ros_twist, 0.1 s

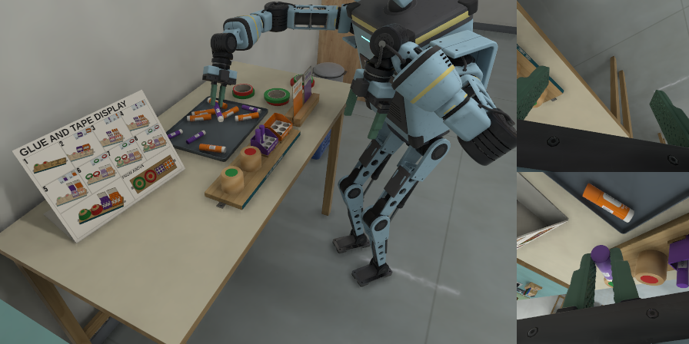R 672 -131 171, 32 47 -82, -92 -7 -39, 18. L 394 341 307, 20 1 -98, 0 100 1, 110. Base. Camera 893 1046 833, -23 -74 -64, -95 32 -3

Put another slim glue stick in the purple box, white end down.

right_twist: {linear: {x: -0.030, y: 0.101, z: 0.050}, angular: {x: -0.43, y: -0.53, z: 0.38}}
right_gripper: {position: 0.014}
left_twist: {linear: {x: 0.000, y: 0.000, z: 0.000}, angular: {x: 0.00, y: 0.00, z: 0.00}}
left_gripper: {position: 0.110}
cmd_vel: {linear: {x: 0.000, y: 0.000}, angular: {z: 0.00}}
